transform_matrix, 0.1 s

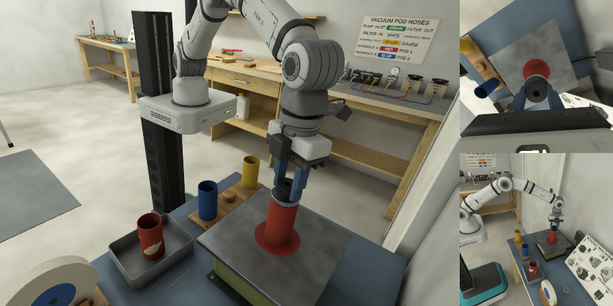R 656 -333 261, 0 0 -100, 90 -43 0, 40. Base. Camera 791 -710 549, -51 70 -50, 79 61 5
matrix: 0.428 0.904 0.002 0.656 0.904 -0.428 -0.001 -0.333 0.000 0.002 -1.000 0.261; gripper: 0.040
base: 0.000 0.000 0.000

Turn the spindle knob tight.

matrix: 0.417 0.909 0.001 0.657 0.909 -0.417 -0.001 -0.333 -0.001 0.001 -1.000 0.261; gripper: 0.079
